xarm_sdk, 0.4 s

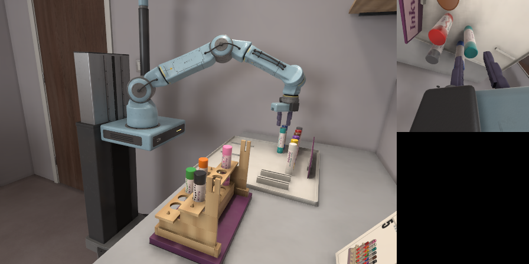R 699 179 143, 1 0 -100, -78 -62 -1, 35. Base. Camera 768 -894 382, -40 87 -28, 90 43 4
arm.set_servo_cartesian([699.5, 178.7, 142.8, -179.5, -0.2, -51.6])
arm.set_gripper_position(410)
base.move(0.0, 0.0, 0.0)

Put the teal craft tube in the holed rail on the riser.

arm.set_servo_cartesian([699.6, 178.8, 131.7, -179.5, -0.2, -51.6])
base.move(0.0, -0.2, 0.0)
